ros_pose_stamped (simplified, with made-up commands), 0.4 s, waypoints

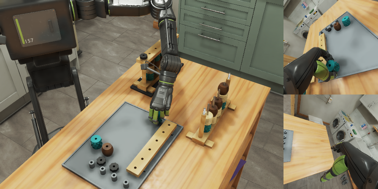R 580 -179 341, 0 0 -100, 100 0 0, 96, tips 15 -12 123, 21 106 124, 4 106 125, -13 107 122, -28 104 102. L 494 365 48, -1 0 -100, -74 67 0, 35, tips 15 -19 124, 23 -69 125, 6 -69 125, -10 -40 62, -21 -40 56. Base. Camera 1302 27 938, -71 24 -66, 34 94 -2
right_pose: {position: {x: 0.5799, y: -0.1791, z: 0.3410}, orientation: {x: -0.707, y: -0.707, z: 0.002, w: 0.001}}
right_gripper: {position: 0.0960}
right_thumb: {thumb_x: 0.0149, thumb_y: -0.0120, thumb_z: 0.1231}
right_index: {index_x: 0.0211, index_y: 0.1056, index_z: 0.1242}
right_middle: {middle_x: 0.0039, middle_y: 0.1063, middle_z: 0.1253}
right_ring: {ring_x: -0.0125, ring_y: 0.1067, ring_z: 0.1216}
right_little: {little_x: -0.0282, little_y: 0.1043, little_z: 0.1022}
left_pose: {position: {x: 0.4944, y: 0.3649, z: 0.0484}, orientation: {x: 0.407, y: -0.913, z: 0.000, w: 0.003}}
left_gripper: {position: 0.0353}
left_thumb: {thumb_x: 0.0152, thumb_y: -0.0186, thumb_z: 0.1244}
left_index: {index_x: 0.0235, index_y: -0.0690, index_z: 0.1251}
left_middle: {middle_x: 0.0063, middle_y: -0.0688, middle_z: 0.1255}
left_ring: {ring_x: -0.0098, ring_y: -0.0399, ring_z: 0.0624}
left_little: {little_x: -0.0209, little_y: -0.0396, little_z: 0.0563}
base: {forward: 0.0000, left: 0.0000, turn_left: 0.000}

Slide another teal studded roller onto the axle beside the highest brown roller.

right_pose: {position: {x: 0.5796, y: -0.1799, z: 0.3411}, orientation: {x: -0.707, y: -0.707, z: 0.001, w: 0.001}}
left_pose: {position: {x: 0.5016, y: 0.3970, z: 0.1121}, orientation: {x: 0.455, y: -0.890, z: 0.000, w: 0.003}}
left_gripper: {position: 0.0203}
left_thumb: {thumb_x: 0.0153, thumb_y: -0.0298, thumb_z: 0.1224}
left_index: {index_x: 0.0232, index_y: -0.0634, index_z: 0.1239}
left_middle: {middle_x: 0.0062, middle_y: -0.0623, middle_z: 0.1236}
left_ring: {ring_x: -0.0098, ring_y: -0.0399, ring_z: 0.0588}
left_little: {little_x: -0.0208, little_y: -0.0397, little_z: 0.0538}
base: {forward: -0.0003, left: -0.0003, turn_left: 0.000}
